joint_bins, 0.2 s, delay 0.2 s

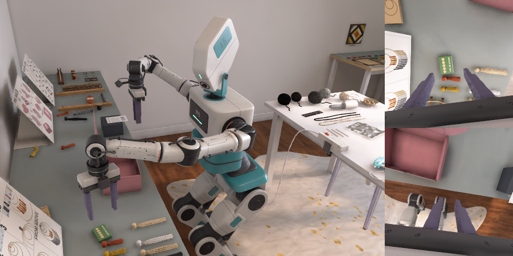R joints 122 45 -93 109 -62 101 -115, 384 -186 201, 0 1 -100, 1 -100 -1, 30. L joints 99 22 -85 32 87 -101 -65, 635 312 114, 0 0 -100, -96 -27 0, 77. Torso joints 194. Base. Camera 717 1238 907, -36 -81 -46, -92 38 4

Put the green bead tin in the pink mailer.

128 129 128 129 128 128 128 59 114 129 130 131 124 141 130 153 128 128 128 128
